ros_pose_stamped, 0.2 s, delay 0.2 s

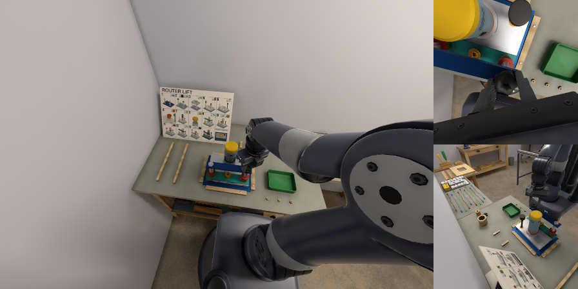R 330 79 172, 0 0 -100, 54 -84 0, 35. Base. Head 9 52. Camera 14 165 707, 61 9 -79, 15 -99 0
pose: {position: {x: 0.3296, y: 0.0790, z: 0.1717}, orientation: {x: -0.959, y: -0.283, z: 0.001, w: 0.000}}
gripper: {position: 0.0353}
base: {forward: 0.0000, left: 0.0000, turn_left: 0.000}
head: {pan: 0.150, tilt: 0.907}

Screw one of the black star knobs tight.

pose: {position: {x: 0.3298, y: 0.0786, z: 0.1716}, orientation: {x: -0.984, y: 0.177, z: 0.001, w: 0.000}}
gripper: {position: 0.0003}
base: {forward: -0.0002, left: -0.0001, turn_left: 0.000}
head: {pan: 0.148, tilt: 0.906}
